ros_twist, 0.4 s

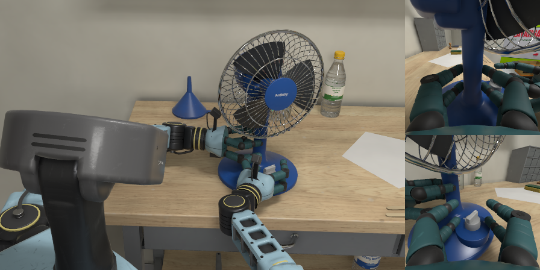R 669 226 67, 94 35 -4, 35 -94 0, 47, tips 19 -31 131, 19 32 131, -19 31 131, -19 -31 131. L 698 292 89, 60 -80 -1, -80 -60 0, 26, tips 18 21 129, 19 -21 130, -19 -22 130, -19 21 130. Camera -102 -336 681, 60 63 -49, 73 -69 2

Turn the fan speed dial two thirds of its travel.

right_twist: {linear: {x: 0.000, y: 0.000, z: 0.000}, angular: {x: 0.00, y: 0.00, z: 0.00}}
right_gripper: {position: 0.047}
right_thumb: {thumb_x: 0.000, thumb_y: 0.000, thumb_z: 0.000}
right_index: {index_x: 0.000, index_y: 0.000, index_z: 0.000}
right_middle: {middle_x: 0.000, middle_y: 0.000, middle_z: 0.000}
right_ring: {ring_x: 0.000, ring_y: 0.000, ring_z: 0.000}
left_twist: {linear: {x: 0.000, y: 0.002, z: 0.013}, angular: {x: 0.00, y: 0.00, z: 0.00}}
left_gripper: {position: 0.011}
left_thumb: {thumb_x: 0.000, thumb_y: 0.000, thumb_z: 0.000}
left_index: {index_x: 0.000, index_y: 0.000, index_z: 0.000}
left_middle: {middle_x: 0.000, middle_y: 0.000, middle_z: 0.000}
left_ring: {ring_x: 0.000, ring_y: 0.000, ring_z: 0.000}
